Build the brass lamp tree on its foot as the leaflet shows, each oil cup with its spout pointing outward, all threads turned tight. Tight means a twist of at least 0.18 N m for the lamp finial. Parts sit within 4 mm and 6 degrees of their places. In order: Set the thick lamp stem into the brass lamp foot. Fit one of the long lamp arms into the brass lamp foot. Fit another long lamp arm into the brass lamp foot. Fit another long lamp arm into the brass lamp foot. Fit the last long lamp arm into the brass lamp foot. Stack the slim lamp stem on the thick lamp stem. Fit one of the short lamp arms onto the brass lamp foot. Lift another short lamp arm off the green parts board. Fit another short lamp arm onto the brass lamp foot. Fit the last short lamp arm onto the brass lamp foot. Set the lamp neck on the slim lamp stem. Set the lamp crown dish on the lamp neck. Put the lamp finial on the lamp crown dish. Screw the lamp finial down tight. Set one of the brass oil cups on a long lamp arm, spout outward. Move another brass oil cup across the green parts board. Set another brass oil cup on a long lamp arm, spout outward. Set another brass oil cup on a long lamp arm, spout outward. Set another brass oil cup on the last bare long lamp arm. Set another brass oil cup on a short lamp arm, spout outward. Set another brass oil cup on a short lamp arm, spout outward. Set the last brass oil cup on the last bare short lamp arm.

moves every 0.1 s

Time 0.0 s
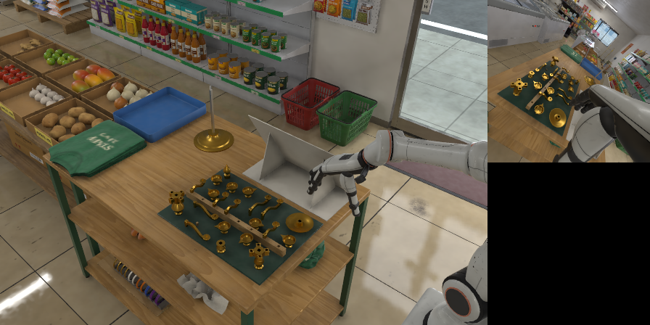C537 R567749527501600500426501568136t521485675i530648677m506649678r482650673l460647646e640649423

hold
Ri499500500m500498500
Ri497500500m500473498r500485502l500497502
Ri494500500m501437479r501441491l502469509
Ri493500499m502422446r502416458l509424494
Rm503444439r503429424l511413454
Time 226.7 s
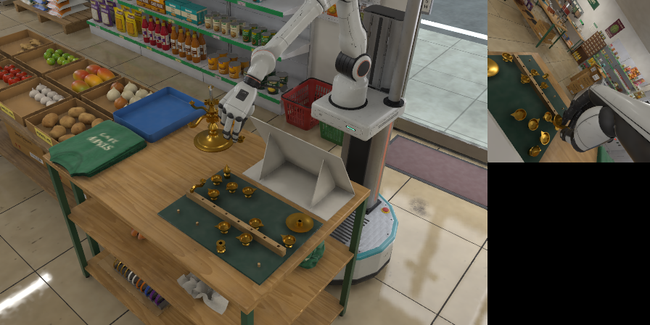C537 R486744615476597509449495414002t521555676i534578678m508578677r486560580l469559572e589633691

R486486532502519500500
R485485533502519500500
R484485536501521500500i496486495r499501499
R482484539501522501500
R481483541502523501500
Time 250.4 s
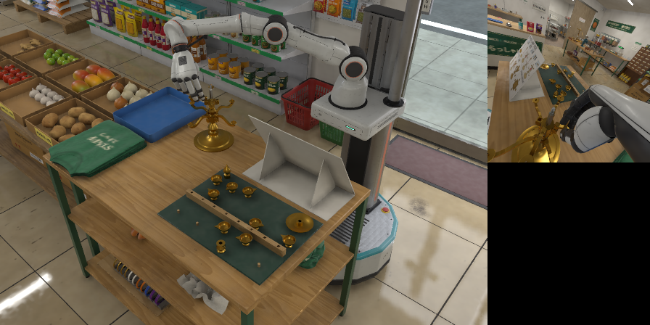C537 R449747692525597500503499400004t521553676i534578678m510579678r486561579l469559572e530684714

Rt500499500i499501500m500501500
Rt500498500i499502500m500502500
Rt500498500i500502500m500502500
Rt500494500i500507500m500507500r501499502l500499502
Rt500494500i501507500r500499505l500498505
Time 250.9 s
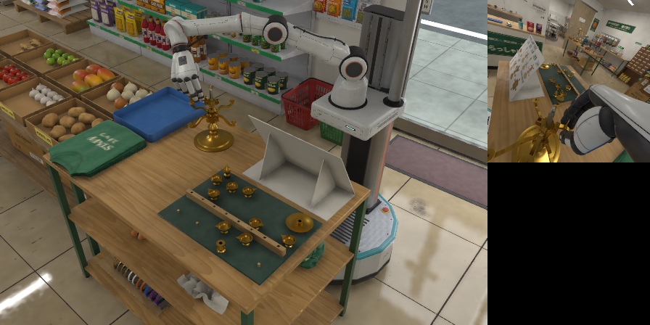C537 R449747692525597500503499400014t521548676i533583678m510584678r486560580l469559573e530684714

Rt500496500r500498505l501496506
Rm499502500r499498509l501498507
R502496500r499499506l501500505
R502487500r500500505l500501504
R502477501r500500503l501500502
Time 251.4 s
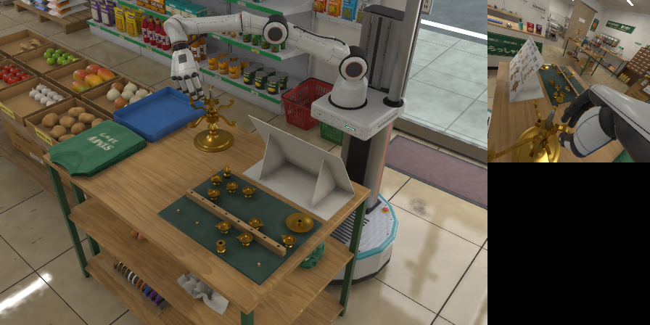C537 R449743692525597500503499400020t521546676i534587678m509587678r486558590l469557582e530683714

R504470504r500500503l500500502
R506469509500501500500t500496500i500504500m500504500l501499502
R509475519500504501500t500491500i500510500m500509500r500499502
R512483528500506502500t500485500i500515500m500514500l501499501
R516491535500509503500t500483500i500517500m500517500
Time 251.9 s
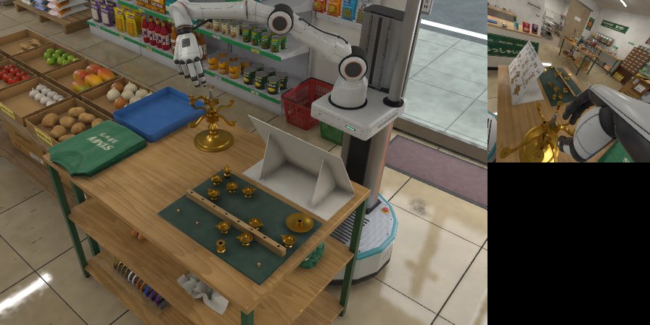C537 R453731701523597498496499400043t521534676i534599678m509599678r486557594l470555584e535674717

R518497538500512504500t500483500i500517500m500517500
R519499541501515505500t500488500
R519499543502518506500
R520499544503521508500
R522499548504524509500
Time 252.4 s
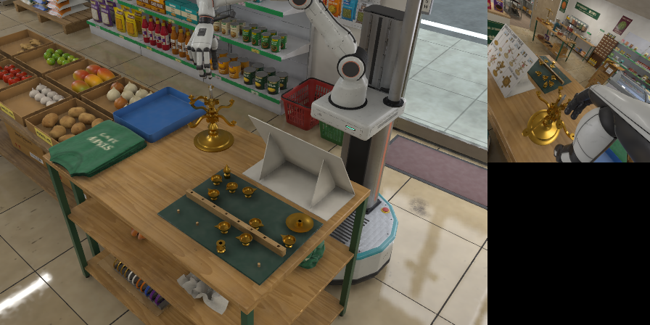C537 R462732724511599496463500407072t521520676i534613678m509613678r486557594l470555584e556651725

R525498553506528509500
R526499556507529509500
R525500555508529509500
R525501554510529508500
R526501554511530506500
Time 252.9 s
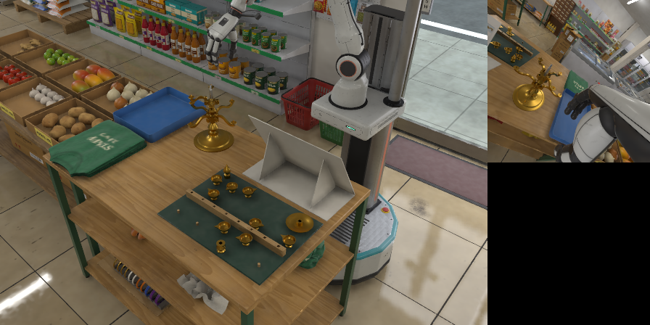C537 R475732755496600508419501441072t521520676i534613678m509613678r486557594l470555584e583635723

R526502552511530505500
R526504550512529504500
R527505549513528502500
R526506548513528501500
R522506540511524500500
